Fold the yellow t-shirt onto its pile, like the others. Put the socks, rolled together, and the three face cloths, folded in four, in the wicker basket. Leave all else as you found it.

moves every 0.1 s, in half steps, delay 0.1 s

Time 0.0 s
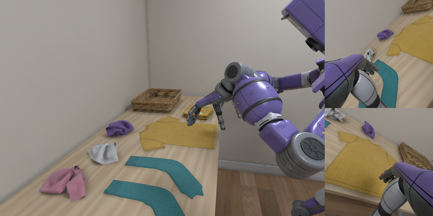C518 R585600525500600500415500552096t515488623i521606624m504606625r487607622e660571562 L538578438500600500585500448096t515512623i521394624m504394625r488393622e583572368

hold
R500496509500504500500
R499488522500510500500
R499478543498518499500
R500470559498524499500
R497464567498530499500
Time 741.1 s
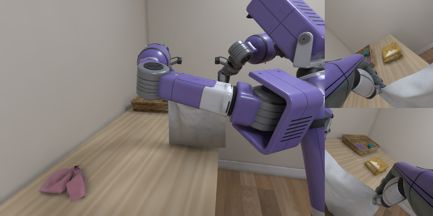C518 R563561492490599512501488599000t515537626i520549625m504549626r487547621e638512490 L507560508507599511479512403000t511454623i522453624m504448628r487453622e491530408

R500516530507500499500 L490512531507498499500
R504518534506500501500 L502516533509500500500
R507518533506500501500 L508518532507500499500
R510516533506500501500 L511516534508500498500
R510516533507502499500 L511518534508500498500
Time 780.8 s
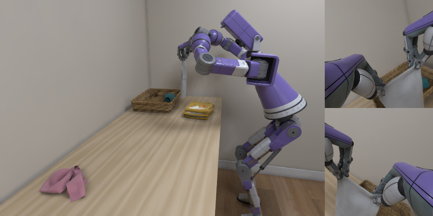C518 R541534665475594477403476508000t514539625i523550625m504551626r487546622e635516718 L534534639491594532586524455000t515462625i522450626m504452626r487453622e555535548

hold
B501499500
hold
hold
hold
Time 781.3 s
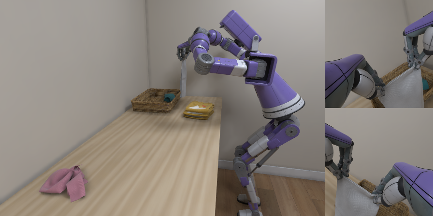C518 R541534668475594477403476508000t514539625i523550625m504551626r487546622e635516721 L533534641491594532586524455000t515462625i522450626m504452626r487453622e555535550

hold
hold
hold
hold
hold
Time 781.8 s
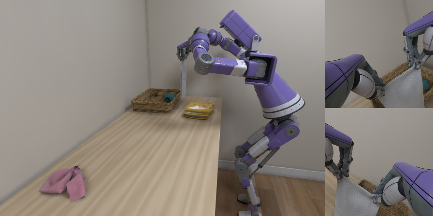C518 R541534668475594477403476508000t514539625i523550625m504551626r487546622e635516721 L533534641491594532586524455000t515462625i522450626m504452626r487453622e555535550

hold
hold
hold
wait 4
R492500502 L492500502
R481500506 L481500506
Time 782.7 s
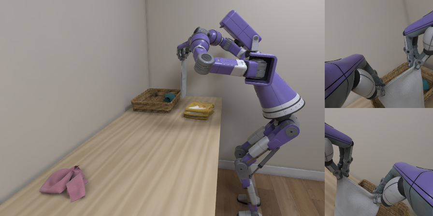C518 R541534668475594477403476508000t514539625i523550625m504551626r487546622e635516721 L533534641491594532586524455000t515462625i522450626m504452626r487453622e555535551

R468502508 L468502508
R460502510 L460502510502500501500
R458504511 L458502511
R457504513 L457502513502498501500
R458504514501500503500 L457502513
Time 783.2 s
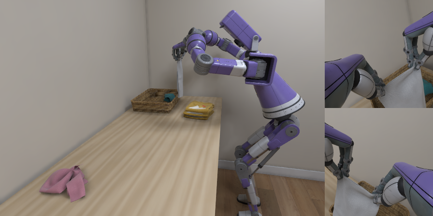C518 R532534670475594477403476508000t514539625i523550625m504551626r487546622e629516719 L524534644491594533586524455000t515462625i522450626m504452626r487453622e554536553

R458504514 L458504511
R459506512501500503500e477500488 L459506512501500503500
R458510511501500503500e478498486 L459508512
R459512512e477504488 L459512512503500504500
R460516510501502503500 L460516510503498504500
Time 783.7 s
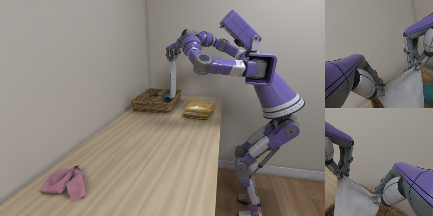C518 R520536673474594477404475507000t514539625i523550625m504551626r487546622e623517715 L513536647489594533586525456000t515462625i522450626m504452626r487453622e554537557

R463520509502502505500 L463520509502498505500
R467526510502502505500 L467526510
R477532508503500504500 L476532507500500504500
R484538505503500504500 L484538505500500504500
R492544502 L492542502
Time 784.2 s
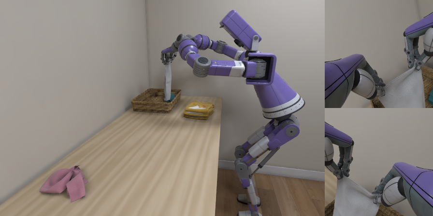C518 R512543676471593479404472507000t514539625i523550625m504551626r487546622e617520713 L504543649486593533585529457000t515462625i522450626m504452626r487453622e553540559

R495544502 L496544500499498502500e501522487
R495544502502502501500 L495544502498498504500e501516487
R492542502503500504500e499510502 L492544502e501522494
R486540504503500504500 L486540504501500503500e500524500
R480538507 L481538506501500503500e500520504
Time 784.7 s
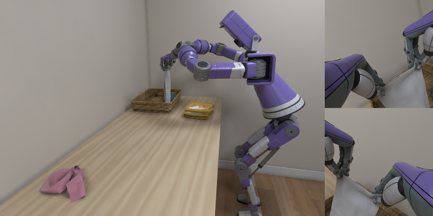C518 R510554676469593480405470507000t514539625i523550625m504551626r487546622e617525714 L502554650483593533585530457000t515462625i522450626m504452626r487453622e553546557

R473536508502502501500 L473534508500500504500
R468530508503502504500 L468530508
R467526510 L466526509501500503500
R466522509501500503500 L466522509
R470516509501500503500 L472516510501498503500
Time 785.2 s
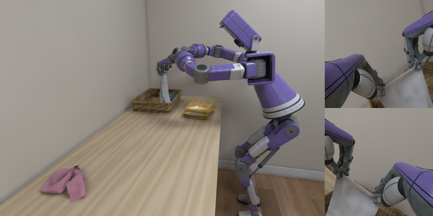C518 R502562679467593482406468508000t514539625i523550625m504551626r487546622e612529712 L495562652481592533584533457000t515462625i522450625m504452626r487453622e553551560

R478510506 L478512506
R488506505 L489506503
L497502501
L500500500
hold
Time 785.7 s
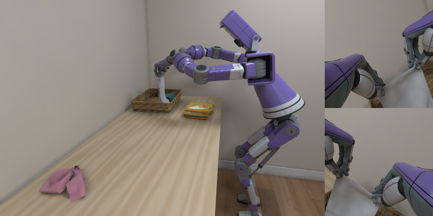C518 R498564680466592482406467508000t514539625i523550625m504551626r487546622e609531710 L491564653480592533584533458000t515462625i522450626m504452626r487453622e553551563

hold
hold
hold
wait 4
Re499522506
R501500498e495544504 Le501502498
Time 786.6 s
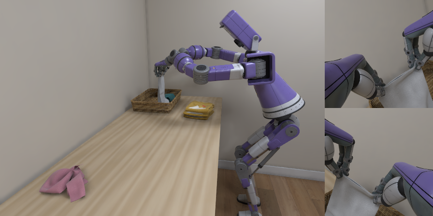C518 R498564680466592483406467508000t514539625i523550625m504551626r487546622e609531710 L491564653480592533584534458000t515462625i522450625m504452626r487453622e553552563

Re494556503
Re496552500
Re493554496
Re490550492
Re488548489
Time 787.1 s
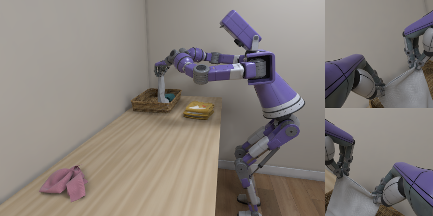C518 R498564680466592483406467508000t514539625i523550625m504551626r487546622e607544710 L491564653480592533584534458000t515462625i522450625m504452626r487453622e553551563

Re490550485
Re487550482
Re487552477
R498500499e485548473
Re485544469
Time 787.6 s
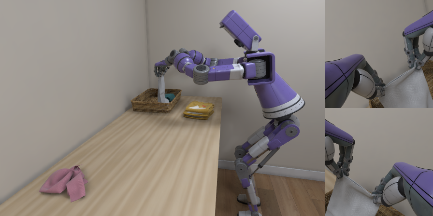C518 R498564680466592482406467508000t514539625i523550625m504551626r487546622e604557706 L491564653480592533584533458000t515462625i522450625m504452626r487453622e553552563

R497502501501500503500e488538473 L496502500501500503500
R489504503501500507500 L489502503501500507500
R478510506503502511500 L478510506503498511500
R467512510507504517500 L469512510505498516500
R463516509506504522500 L463516509507498520500
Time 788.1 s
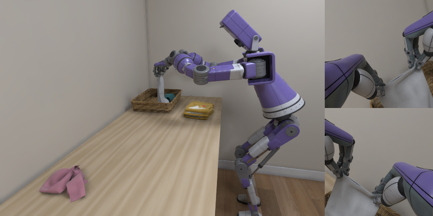C518 R496565681462591483408463508000t514539625i523550625m504551626r487546622e602565701 L488565654475591534583538459000t515462625i522450625m504452626r487453622e554553563

R463520509506504522500 L460518510506496522500
R463520509505504521500 L462522511506496522500
R465524510505504521500 L465524510506494522500e504524514
R465526510504504523500 L465526510509494521500e506526515
R466528509505504521500 L467528510507496520500
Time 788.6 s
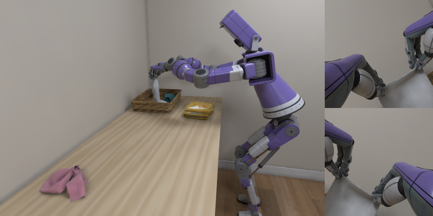C518 R486570683445583489416446509000t514539625i523550625m504551626r487546622e601570697 L478570657458583537576554464000t515462625i522450625m504452626r487453622e554559566

R468532508505506521500 L469532510506496519500
R471536507504504518500 L470536509507496517500
R473538508503504515500 L471538507506496515500
R474538506504502514500 L474538506504498514500
R477540505503502511500 L477538508502500513500
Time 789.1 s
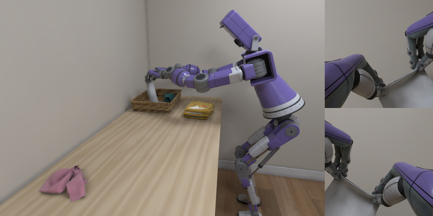C518 R477578686432573494427432509000t514539625i523549625m504551626r487546622e600575692 L469578659445573540567567470000t515462625i522450625m504452626r487453622e557567572

R478540506504502509500 L478540506503500511500
R480544507504502509500 L479542505503498511500
R481544506502500508500 L482542504502498508500
R486542504 L489544503
R496540503501500498500 L499544502499500497500
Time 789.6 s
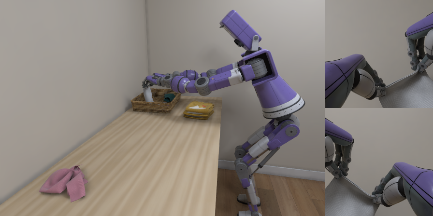C518 R471589687426567497433426508000t514539625i523549625m504551626r487546622e597576686 L463588661438567541561574472000t515462625i522451625m504452626r487453622e561573582

R510534499497498489500 L508534498499502490500
R521524495494496481500 L517520493496504482500
R526516494491496475500 L525516491493504476500
R530514491491496470500 L530516491491504470500
R530514491491494470500 L530518491491506470500e477460462
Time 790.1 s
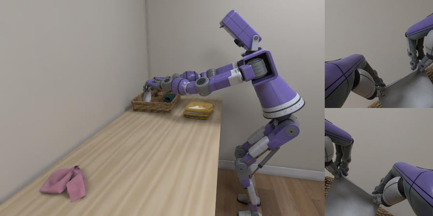C518 R474597687434575493425434509000t514539625i523549625m504551626r487546622e598575689 L466596660446574541568566469000t515462625i522450625m504452626r487453622e560573579

R532516492493494471500 L530518491491506470500
R530518491493494471500 L531520490489506471500
R530516491493494471500 L530516491489506471500
R529518493493494471500 L528518490490504472500
R531520494495494472500 L530520491490504472500
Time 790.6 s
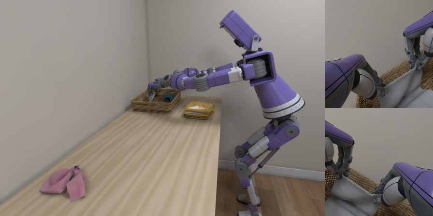C518 R483602684456588485410457509000t514539625i523550625m504551626r487546622e600572694 L475602657469588535581544460000t515462625i522450625m504452626r487453622e556564572

R532522492495496472500 L533522490490506472500
R533524490496496475500 L533522490491506475500
R533526490496496477500 L533524490493504480500
R533528490496496482500 L533528490493504483500
R531528494497496485500 L530528491494504485500
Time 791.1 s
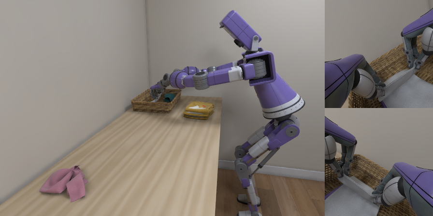C518 R492608681477595480403478506000t514539625i523550625m504551626r487546622e600571696 L484608655491595529586522454000t515462625i522450625m504452626r487453622e555562571

R523522495499498490500 L523522495497502489500
R515514497499498493500 L516514495
L506506497499500497500
hold
hold
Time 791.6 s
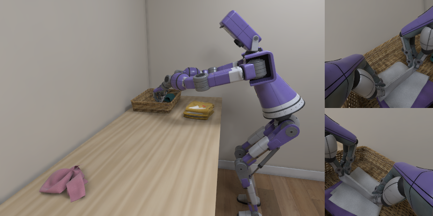C518 R497613680486597478401487504000t514540625i523550625m504551626r487546622e602573697 L490613653499596527587514453000t515462625i522450625m504452626r487453622e556564568

R500500500
R500502500 L501502498
R502506501500496500500 L504506500500498500500
R505512503499492497500 L511512501499494497500
R508518507497490496500 L519518503500490496500
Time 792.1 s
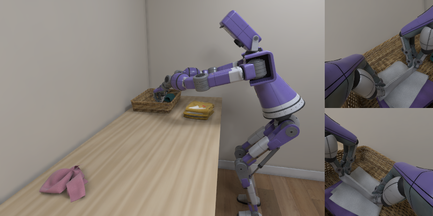C518 R498614680487597478401487503000t514539625i523550625m504551626r487546622e602573697 L490614654499596526587513453000t515462625i522450625m504452626r487453622e556564568

R510524508498488495500 L521524503498488495500e502504496
R510526508498486495500 L521526503498488495500
R509520505499486497500 L519520503499490497500
R506516506499490497500 L517518502499492497500
R505510503499494497500 L511512501
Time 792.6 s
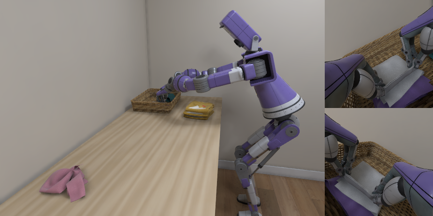C518 R500619681493597475401491491000t514540625i523550625m504551626r487546622e601574695 L495619654500597526592510462000t515462625i522450625m504452626r487453622e556566568

R502504501
hold
hold
R500500500r500501500
Rt503518493i497492497m500496497r500505500 Lt502481492i498509496m500502497r500496500
Rt502502497i499505500m500506498r499514502 Lt501497498i499494501m500491500r500489500
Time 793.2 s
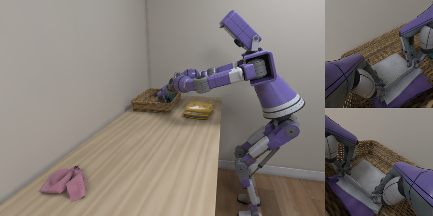C518 R500620682494597475401492490000t514540625i523550625m504551626r487547622e601574694 L496620655501597526593509463000t515462625i522450625m504452626r487453622e556567568

Rt502490499i499509499m500514499r500516500 Lt500509499i499487500m500483499r500486500
Rt502487500i500516500m501514500 Lt500513500i499484500m500483500r500484501
Rt501487501i499518499m500510501r501508499 Lt500513500i499487499r500491500
Rt500494500i500510499 Lt500506500i500495499m500496500r500495499
Rt500499500i500502500m500501500r500503500 Lt500501500
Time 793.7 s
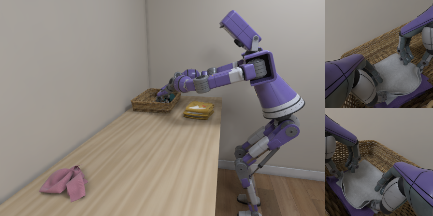C518 R501620682495597475401492490025t515527625i521567626m504566625r488565622e601574694 L496620654501597525593509463025t515473624i521433626m504433625r487434622e556567568

Ri500498500 Lm500501500r500499500
hold
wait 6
R500492500 L500492500501500498500
R501482503501500498500 L501480498499500497500
R503468504 L501468498499502497500
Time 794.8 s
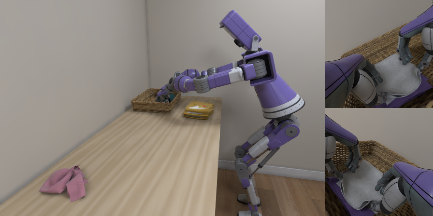C518 R501619682495597475401492490024t515527625i521567625m504566625r488567622e601573695 L496619654501597526593508463024t515473624i521433625m504434625r487433622e556567568

R504460502501502498500 L502462496499504497500
R506456501 L501458494498504499500
R509456500501504498500 L501454494500504500500
R510456499498504499500 L502456492500504500500
R510456499499506502500 L505458491500504500500e496476482
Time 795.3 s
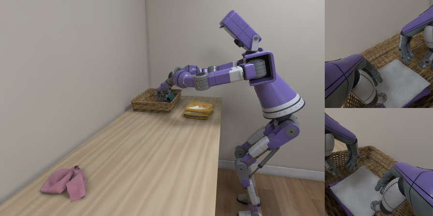C518 R502609682495597476401493492024t515527625i521567625m504566625r488567622e602570698 L497609653503597525592507460024t515473624i521433625m504434625r487433622e555562566

R513458498499506502500 L505458487500506500500e495474479
R515460497499506502500 L506458485502506501500
R516460495499506502500 L507460483501506503500
R516460495501506503500 L507462483501504503500
R515468494501506503500 L508468486501504503500
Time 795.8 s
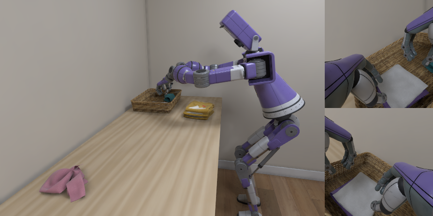C518 R506598681492597475400491498024t515527625i521567625m504566625r488567622e606568703 L498598650503597525589509456024t515473624i521433625m504434625r487433622e554557560

R512478495499504502500 L504476489502504501500
R506490497 L503490495
hold
L500500500500500500500
hold
L500500500
B500501500
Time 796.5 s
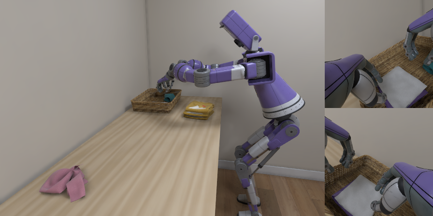C518 R508594680490596476400490500024t515527625i521567625m504566625r488567622e608567706 L499594648502596526588510454024t515473624i521433625m504434625r487433622e554555556

B500502500
B500504500
R500500500 B500506500
B500508500
B500509500
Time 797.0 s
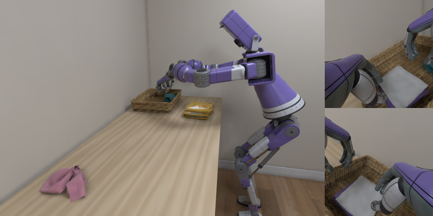C518 R507594679490596476400490500024t515527625i521567625m504566625r488567622e607567705 L499594646502596526588510454024t515473624i521433625m504434625r487433622e553555555

B499510501
B499512501
B500514500
B500516500
B500517500
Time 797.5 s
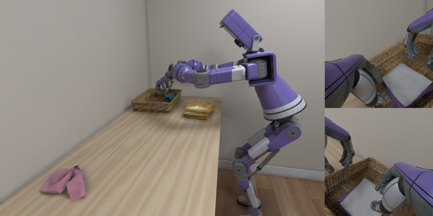C518 R505594673490596476401490500024t515527625i521567625m504566625r488567622e605567699 L497594640502596526588510455024t515473624i521433625m504434625r487433622e552555549

B499518501
B499520501
B499521501
B500522500
B500524500
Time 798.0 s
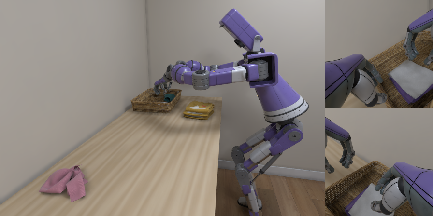C518 R502594662490596476400490500024t515527625i521567625m504566625r488567622e603567689 L494594629502596526589510455024t515473624i521433625m504434625r487433622e549555540

B500526501
B499527501
B499528501
B499529500
B499531501
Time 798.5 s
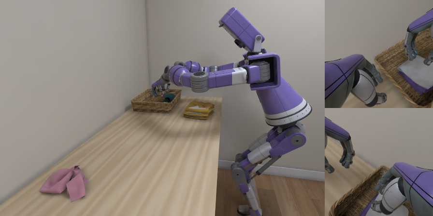C518 R498594649491596476400490499024t515527625i521567625m504566625r488567622e598567676 L490594616502596526589510455024t515473624i521433625m504434625r487433622e546555526

B499532501
B500532501
B500534501
B499535501
B499536501
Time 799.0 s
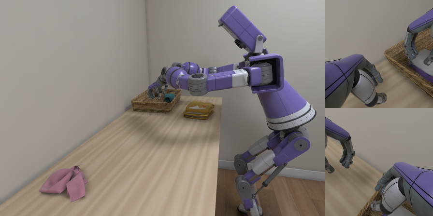C518 R493594632491596475400490499024t515527625i521567625m504566625r488567622e593567660 L485594599502597526589510455024t515473624i521433625m504434625r487433622e541555510

B499536501
B499538501
B499539501
B499539501
B499540501
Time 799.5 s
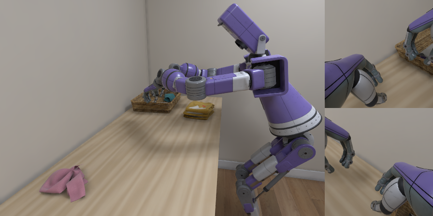C518 R487594612491596475401490499024t515527625i521567625m504566625r488567622e588567641 L479594579502596526589510456024t515473624i521433625m504434625r487433622e536555491

B499540501
B499541501
B499542501
B499541501
B499543501
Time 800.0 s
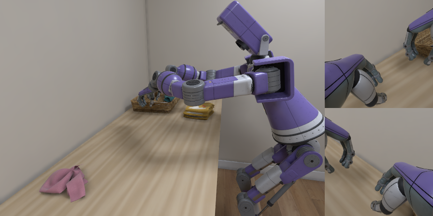C518 R481594591491597475401490498024t515527625i521567625m504566625r488567622e582567620 L474594558502596526589510456024t515473624i521433625m504434625r487433622e530555470

B499543501
B499543501
B499543501
B499543501
B499543501
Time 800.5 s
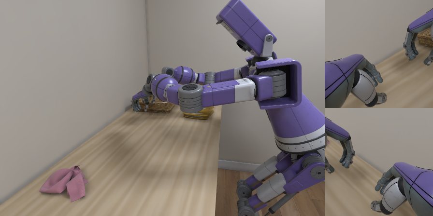C518 R475594569491596475401490498024t515527625i521567625m504566625r488567622e575567599 L467594536502597526589510456024t515473624i521433625m504434625r487433622e524555448

B499543501
B499542501
B499543501
B499542501
B499543501
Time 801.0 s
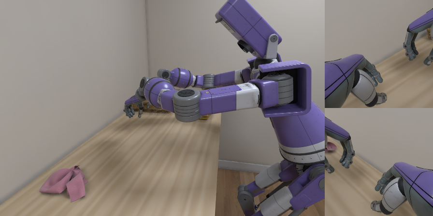C518 R469594547491596475401490498024t515527625i521567625m504566625r488567622e569567577 L461594514502596526590510457024t515473624i521433625m504434625r487433622e519555426

B499541501
B499540502
B499540501
B499540501
B499540501
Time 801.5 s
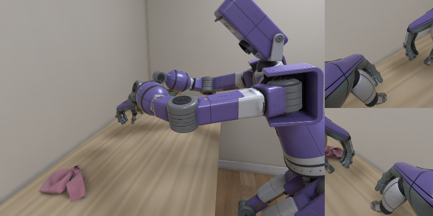C518 R463594526491596475401490497024t515527625i521567625m504566625r488567622e563567556 L456594493502597526590510457024t515473624i521433625m504434625r487433622e513555405

B499539501
B499539501
B499538501
B499536501
B499536501
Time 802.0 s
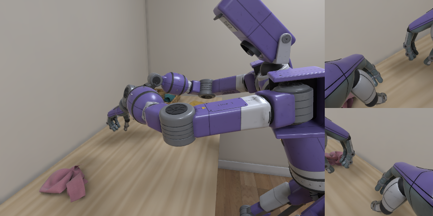C518 R457594505491597475401490497024t515527625i521567625m504566625r488567622e557567536 L450594472502596526590510457024t515473624i521433625m504434625r487433622e508555385

B499535501
B499534501
B499533501
B500532501
B500529501
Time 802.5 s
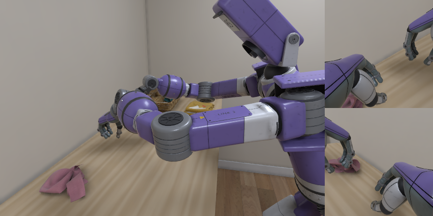C518 R453594487491597475401490496024t515527625i521567625m504566625r488567622e552567518 L446594454501596526590510458024t515473624i521433625m504434625r487433622e504555367

B499529501
B499528500
B499526500
B500525501
B500524501
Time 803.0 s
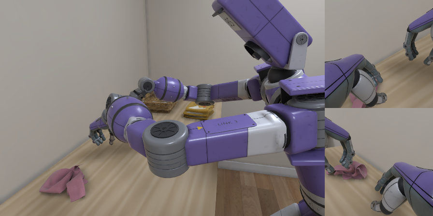C518 R449594473491597475401490496024t515527625i521567625m504566625r488567622e548567504 L442594440501596526590510458024t515473624i521433625m504434625r487433622e500555352

B499522501
B499521500
B499519500
B500518500
B500516501
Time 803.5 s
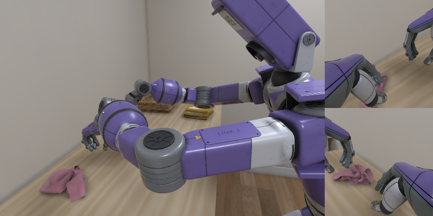C518 R446594462491596475401490496024t515527625i521567625m504566625r488567622e545567492 L439594429501596526590510458024t515473624i521433625m504434625r487433622e498555341

B500515501
B500513501
B500512500
B499510500
B499508500
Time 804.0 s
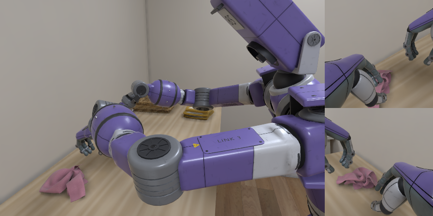C518 R444594455491597475401490496024t515527625i521567625m504566625r488567622e543567485 L437594422501596526590510458024t515473624i521433625m504434625r487433622e496555333

B500506500
B500505500
B500504500
hold
hold
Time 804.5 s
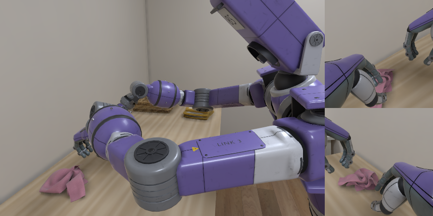C518 R443594452491597475401490496024t515527625i521567625m504566625r488567622e542567482 L436594419501596526590510458024t515473624i521433625m504434625r487433622e495555330

hold
hold
hold
hold
R501500503
